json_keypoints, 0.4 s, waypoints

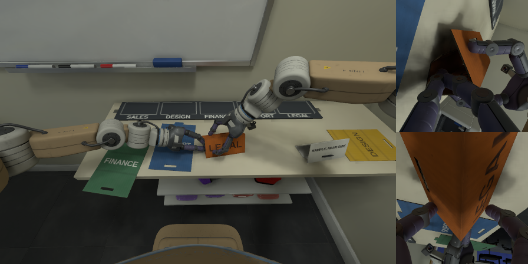R 430 -56 799, 0 51 -86, -99 -15 -8, 61, tips 0 -40 146, 0 38 146. L 426 -34 801, 14 -92 -36, 39 -28 88, 0, tips 0 -19 141, 0 -28 158. Base. Head 0 50. Camera 113 0 1237, 64 0 -77, 0 -100 0
{"right": {"points": [431.0, -117.8, 902.0, 470.6, -50.2, 802.4, 390.3, -62.2, 795.7], "thumb": [0.0, -39.8, 145.8], "index": [0.0, 38.3, 146.3]}, "left": {"points": [409.8, 76.6, 844.3, 430.2, -37.1, 810.2, 422.5, -31.4, 792.6], "thumb": [0.0, -19.2, 141.2], "index": [0.0, -27.7, 157.9]}, "base": [0.0, 0.0, 0.000], "head": [0.000, 0.872]}

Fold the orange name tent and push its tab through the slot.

{"right": {"points": [425.9, -118.8, 892.8, 452.5, -53.2, 792.0, 397.5, -61.5, 787.5], "thumb": [0.0, -30.9, 145.1], "index": [0.0, 26.9, 145.2]}, "left": {"points": [409.7, 75.6, 840.1, 429.8, -37.4, 803.9, 422.0, -31.5, 786.5], "thumb": [0.0, -45.7, 122.5], "index": [0.0, -26.2, 157.9]}}
